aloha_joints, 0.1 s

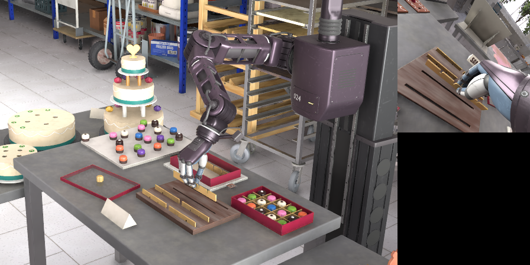R joints 100 7 -116 89 60 -59 90, 550 83 66, 0 1 -100, 99 14 0, 1, tips 12 32 104, 20 45 105, 5 45 106, -8 34 54, -18 33 48. Torso joints 643. Base. Camera 1372 1408 828, -49 -79 -37, -85 52 3
[1.752, 0.114, -2.029, 1.560, 1.050, -1.024, 1.577, 0.01, 0.012, 0.032, 0.104, 0.020, 0.045, 0.105, 0.005, 0.045, 0.106, -0.008, 0.034, 0.054, -0.018, 0.033, 0.048, 0.643, 0.000, 0.000, 0.000]

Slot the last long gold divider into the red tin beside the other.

[1.756, 0.115, -2.026, 1.560, 1.055, -1.026, 1.573, 0.00, 0.013, 0.034, 0.104, 0.019, 0.044, 0.105, 0.005, 0.043, 0.105, -0.008, 0.034, 0.055, -0.018, 0.033, 0.049, 0.643, 0.000, 0.000, 0.000]
